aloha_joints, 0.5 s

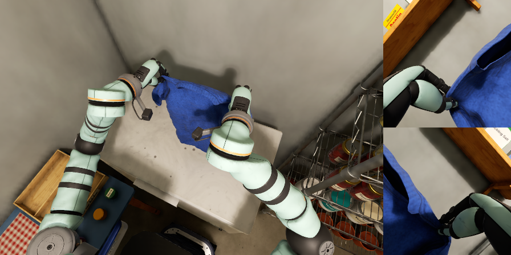R joints 95 40 -36 97 70 -111 88, 586 -69 527, 57 5 -82, 82 6 58, 0, tips 10 33 105, 19 42 105, 1 42 106. L joints 82 41 -15 101 70 -116 73, 586 162 529, 58 -5 -81, -81 7 -58, 0, tips 13 -32 105, 18 -43 106, 2 -38 105. Torso joints 276. Base. Camera 262 -120 966, 40 27 -88, 42 -90 -8
[1.438, 0.715, -0.270, 1.770, 1.220, -2.018, 1.280, 0.00, 0.013, -0.032, 0.105, 0.018, -0.043, 0.106, 0.002, -0.038, 0.105, 1.658, 0.703, -0.628, 1.690, 1.228, -1.940, 1.542, 0.00, 0.010, 0.033, 0.105, 0.019, 0.042, 0.105, 0.001, 0.042, 0.106, 0.276, 0.000, 0.000, 0.000]

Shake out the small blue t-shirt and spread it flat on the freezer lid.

[1.744, 0.660, -0.286, 1.314, 1.178, -1.896, 1.043, 0.00, 0.015, -0.054, 0.095, 0.016, -0.028, 0.099, 0.005, -0.031, 0.101, 1.902, 0.606, -0.589, 1.224, 1.209, -1.798, 1.237, 0.00, 0.015, 0.057, 0.096, 0.016, 0.028, 0.099, 0.004, 0.032, 0.101, 0.277, 0.000, 0.000, 0.000]
